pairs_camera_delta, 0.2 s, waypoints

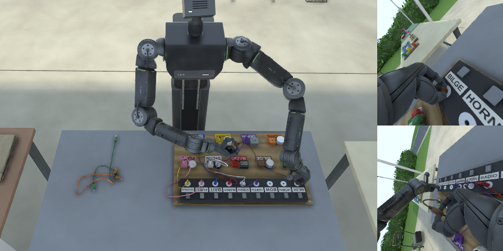R 219 82 1467, 85 -47 26, 46 88 9, 3, tips 15 27 91, 15 48 92, 5 37 56, -9 35 50, -18 34 45. L 520 269 1548, -8 62 78, -99 -16 2, 0, tips 9 -28 104, 19 -43 105, 6 -38 52, -9 -36 47, -18 -35 43. Base. Camera 1436, 3 -61 -79

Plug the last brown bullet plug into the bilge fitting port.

R: position x=+1 y=+1 z=+0 rotation rx=-0.3 ry=-0.4 rz=+0.6 grip=-3 thumb thumb_x=+0 thumb_y=+3 thumb_z=-2 index index_x=+0 index_y=-4 index_z=-2 middle middle_x=+0 middle_y=+0 middle_z=+0 ring ring_x=+0 ring_y=+0 ring_z=+0 little little_x=+0 little_y=+0 little_z=+0 | L: position x=+1 y=+2 z=+7 rotation rx=+0.1 ry=+0.2 rz=-0.2 grip=-1 thumb thumb_x=+5 thumb_y=-17 thumb_z=-5 index index_x=-2 index_y=+16 index_z=-8 middle middle_x=+0 middle_y=+0 middle_z=+0 ring ring_x=+0 ring_y=+0 ring_z=+0 little little_x=+0 little_y=+0 little_z=+0 | base forward=+0 left=+1 turn_left=+0.0
